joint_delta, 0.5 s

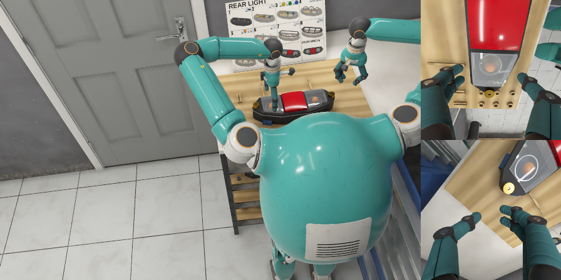R joints 101 73 -72 120 104 -90 18, 397 -192 1030, 1 0 -100, 62 79 0, 32, tips 0 -26 145, 12 24 147, -12 24 147. L joints 120 57 -97 116 -71 72 -101, 388 96 994, -2 0 -100, -100 -2 2, 96, tips 0 57 146, 12 -56 147, -12 -56 147. Torso joints 467. Base. Camera -637 251 2099, 61 7 -79, -5 -99 -12

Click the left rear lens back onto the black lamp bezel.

R515374506476483500304488t500508499i500493499m500493499 L502500500500500502501501t500500500i500501500m500500500 B500500500
